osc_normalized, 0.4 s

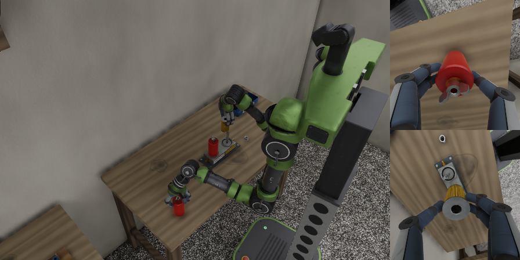R 496 -110 1085, 0 1 -100, -87 49 1, 38, tips 0 -27 145, 12 27 146, -12 28 147. L 467 358 907, 0 0 -100, 50 87 0, 49, tips 0 34 145, 12 -33 146, -12 -32 146. Base. Camera -148 1029 2304, 42 -57 -70, -81 -58 -2

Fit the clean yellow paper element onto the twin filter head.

[0.021, -0.145, -0.032, 0.008, -0.010, -0.079, 0.64, 0.000, 0.000, 0.000, 0.000, 0.000, 0.000, 0.000, 0.000, 0.000, 0.000, -0.002, 0.001, 0.000, 0.000, 0.000, 0.46, 0.000, 0.000, 0.000, 0.000, 0.000, 0.000, 0.000, 0.000, 0.000, 0.000, 0.000, 0.000]
